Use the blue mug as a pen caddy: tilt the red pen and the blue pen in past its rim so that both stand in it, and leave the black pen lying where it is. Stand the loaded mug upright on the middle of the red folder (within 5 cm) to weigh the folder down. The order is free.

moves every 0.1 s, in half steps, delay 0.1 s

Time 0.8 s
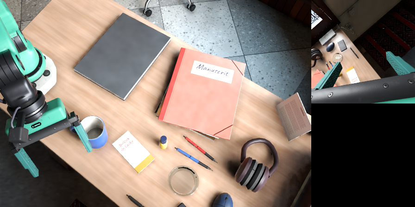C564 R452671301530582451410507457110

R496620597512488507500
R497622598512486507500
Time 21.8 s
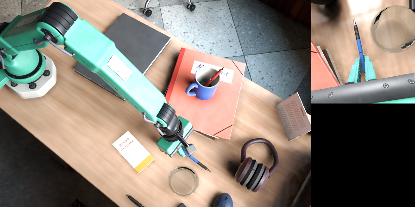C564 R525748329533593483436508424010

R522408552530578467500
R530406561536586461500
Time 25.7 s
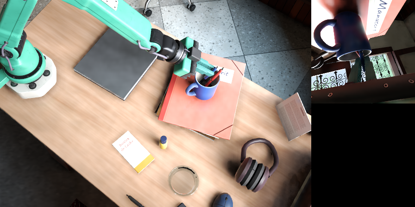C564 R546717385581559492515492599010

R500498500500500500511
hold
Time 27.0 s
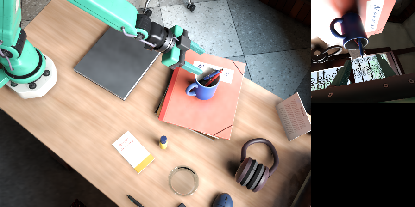C564 R535704386577564493515493599061

R447444505501500524540
R465462504501500517534
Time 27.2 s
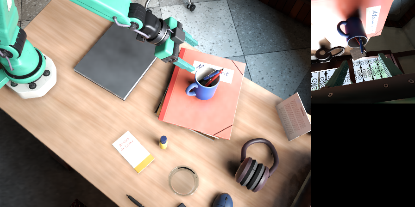C564 R529698386571570493515494599086

R480480502501500510500
hold
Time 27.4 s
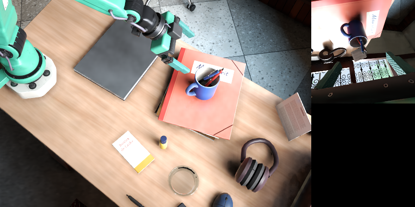C564 R526695387568573494516494599110

hold
hold
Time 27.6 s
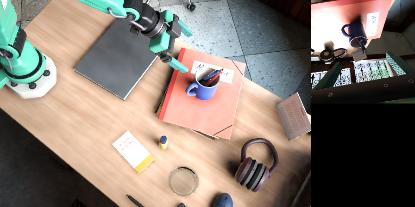C564 R525694387567574494516494599110

hold
hold
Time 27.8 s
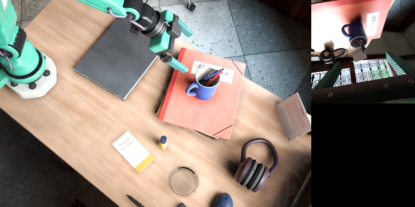C564 R525694387567574494516494599110

hold
hold
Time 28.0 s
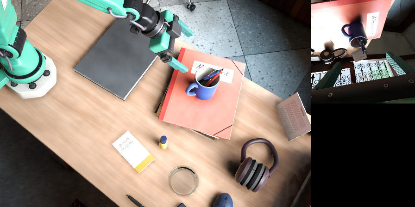C564 R525694387567574494516494599110

hold
hold
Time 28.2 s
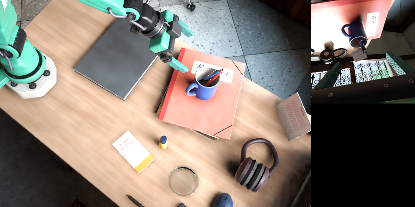C564 R525694387567574494516494599110

hold
hold
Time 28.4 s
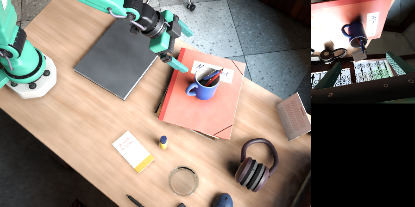C564 R525694387567574494516494599110

done
